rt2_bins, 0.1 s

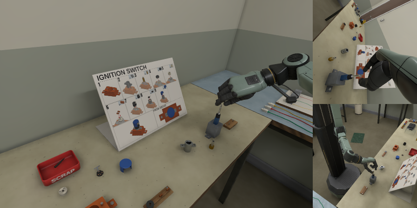R 582 -153 168, 54 -4 -84, 34 92 17, 13, tips 19 34 149, 20 80 150, 8 52 86, -13 48 77. Base. Camera 320 458 508, 63 -58 -52, -65 -76 7

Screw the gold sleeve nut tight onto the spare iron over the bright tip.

0 128 128 133 128 128 128 218 128 128 128 128 128 128 128 128 129 128 128 128 128 128 128
